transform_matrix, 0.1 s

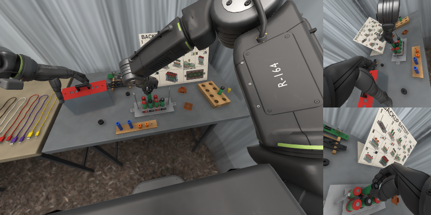R 529 -26 116, 1 0 -100, 79 -61 1, 14, tips 13 25 104, 20 52 105, 5 53 105, -8 36 47, -18 35 42. L 462 230 227, 0 0 -100, -71 70 0, 81, tips 13 10 103, 18 -89 104, 3 -90 105, -11 -90 102, -24 -88 86. Base. Camera 127 -13 507, 59 -12 -80, -19 -98 0
right matrix: 0.609 0.793 0.010 0.529 0.793 -0.609 0.000 -0.026 0.006 0.008 -1.000 0.116; gripper: 0.014; thumb: 0.013 0.025 0.104; index: 0.020 0.052 0.105; middle: 0.005 0.053 0.105; ring: -0.008 0.036 0.047; little: -0.018 0.035 0.042
left matrix: -0.704 -0.710 0.001 0.462 -0.710 0.704 -0.003 0.230 0.001 -0.003 -1.000 0.227; gripper: 0.081; thumb: 0.013 0.010 0.103; index: 0.018 -0.089 0.104; middle: 0.003 -0.090 0.105; ring: -0.011 -0.090 0.102; little: -0.024 -0.088 0.086
base: 0.000 0.000 0.000

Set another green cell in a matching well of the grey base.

right matrix: 0.609 0.793 0.012 0.529 0.793 -0.609 0.002 -0.026 0.008 0.008 -1.000 0.100; gripper: 0.000; thumb: 0.012 0.036 0.101; index: 0.019 0.048 0.104; middle: 0.005 0.046 0.103; little: -0.018 0.034 0.043
left matrix: -0.704 -0.710 0.001 0.461 -0.710 0.704 -0.003 0.230 0.001 -0.003 -1.000 0.227
